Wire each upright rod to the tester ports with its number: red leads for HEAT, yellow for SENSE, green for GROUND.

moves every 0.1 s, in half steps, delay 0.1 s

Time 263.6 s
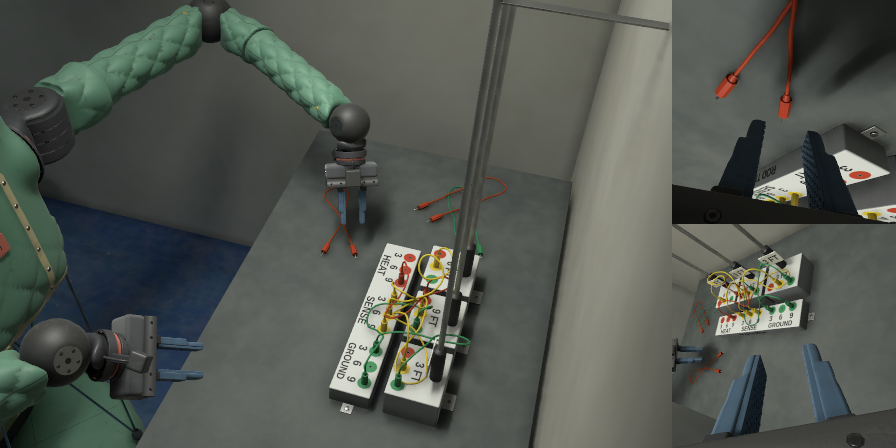C543 R456737430575556537505550413030e317706331 L518797571504587450600500509030e430737691

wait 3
L496496498
hold
hold
L499496498
hold
L498500497498498501500
L498504494494496499500
L500514488489494498500
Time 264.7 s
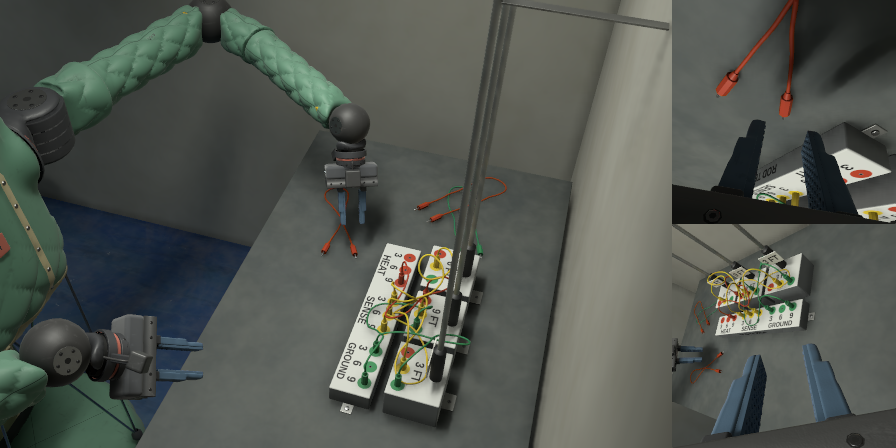C543 R456737430575556537505550413030e317706331 L518797571505586449600500510030e429737691

L501526483482494497500
L501534480476492496500
L500536478473490496500
L500532481479492497500
L500526488484494498500
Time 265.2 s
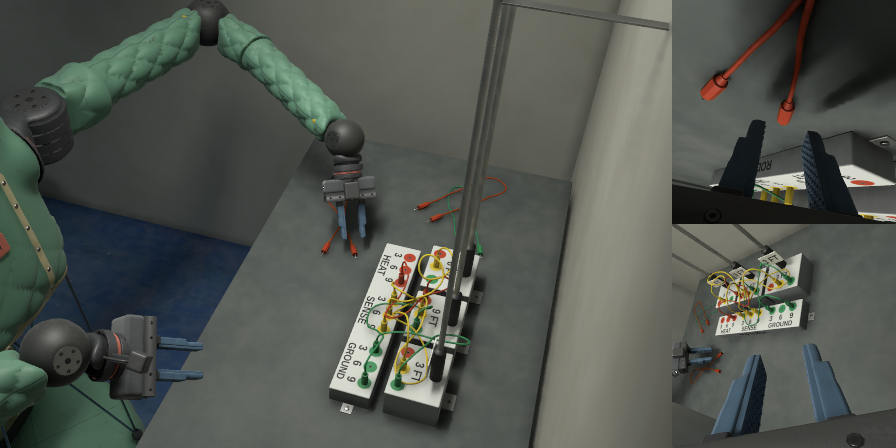C543 R456737430575556537505550413030e317706331 L518807565512574434598500517030e427741692

L500520493
L498510497496500498500
L498502497
hold
hold
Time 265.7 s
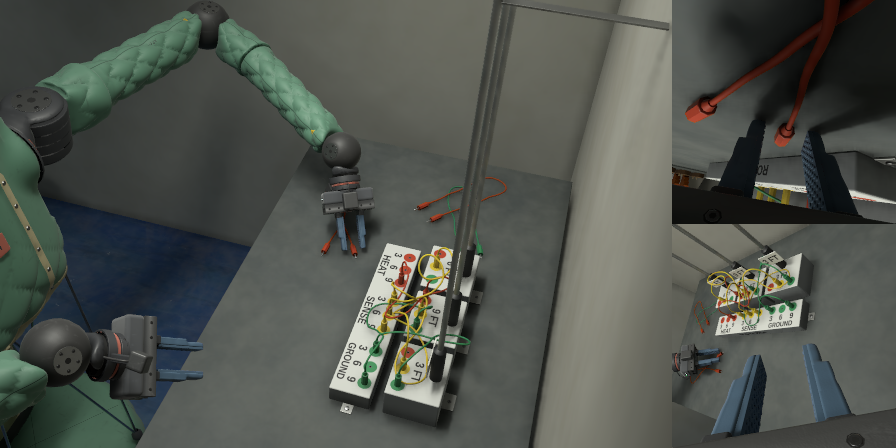C543 R456737430575556537505550413030e317706331 L519810564513571430598500519030e427742692

L497496499500500500470
hold
hold
hold
hold
hold
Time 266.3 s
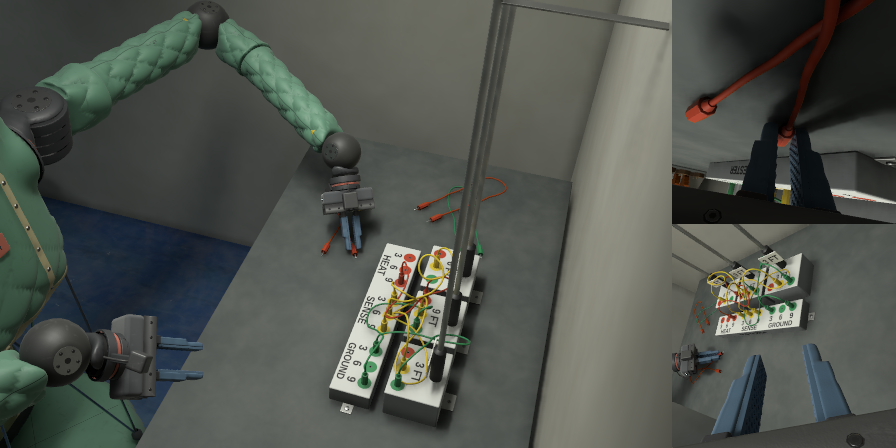C543 R456737430575556537505550413030e317706331 L519810564513571430598500519011e427742692

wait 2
L499488498e512492492
L499478498
L497464499503502493500
L496452500505506490500
L493440497505510482500
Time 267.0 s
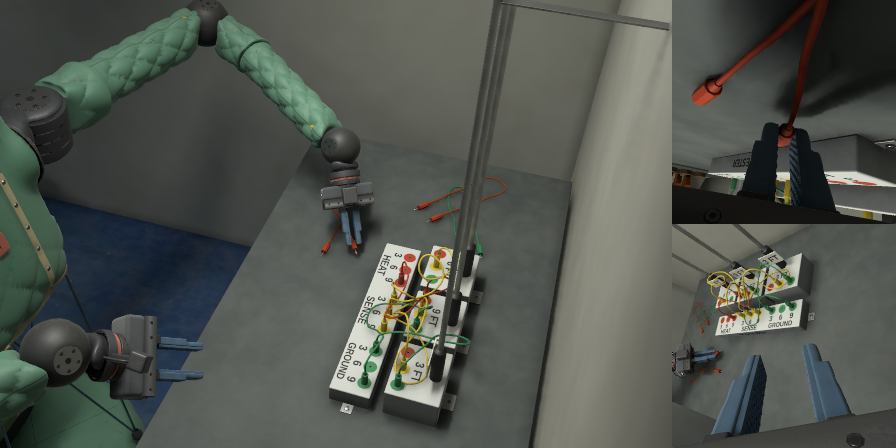C543 R456737430575556537505550413030e317706330 L518802564515572432599494515011e426740693

L487436491508514476500
L478438488510518472500
L469440484514520470500
L463444479514520470500
L458444475514520470500
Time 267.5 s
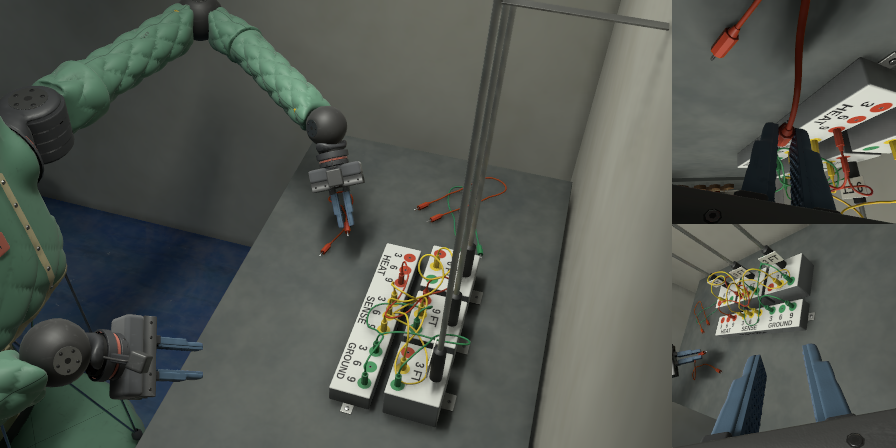C543 R456737430575556537505550413030e317706330 L512788561523573436595469499011e422737695

L456448476515520471500
L456448476515520471500
L461450473515520471500
L468456468517520470500
L481464460518520472500
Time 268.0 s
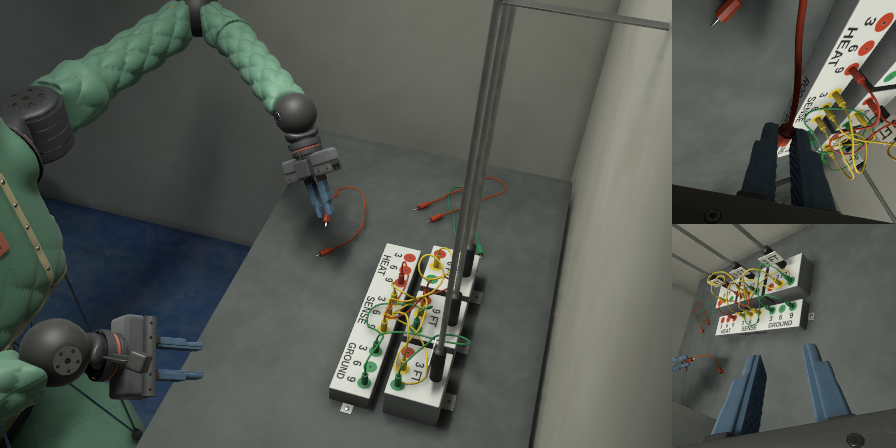C543 R456737430575556537505550413030e317706331 L502775554532575442581446475011e422735695

L493472452519520474500e552484467
L505478442519520474500e564478459
L514484436519520474500e574486448
L516488435519520474500e575490442
L517486434520520473500e574482441
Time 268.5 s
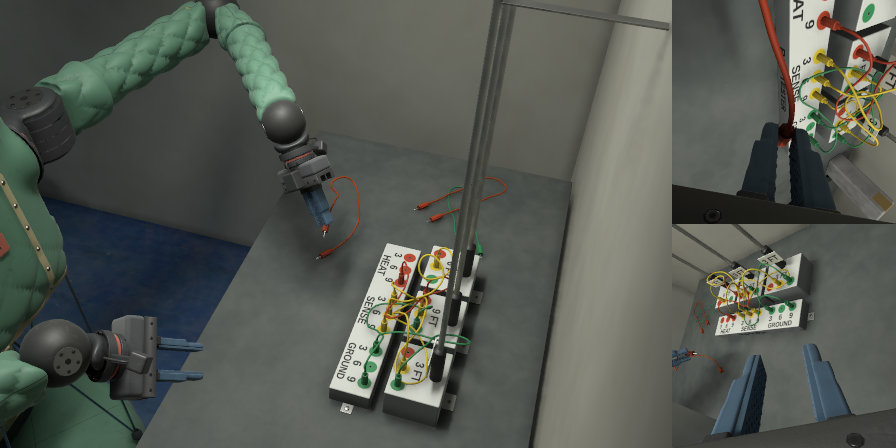C543 R456737430575556537505550413030e317705331 L504770538540576449558436450011e439731684

L517486437522520474500
L516486435522520474500
L516486435523520476500
L518488436523520476500
L518486436524520478500e562478427
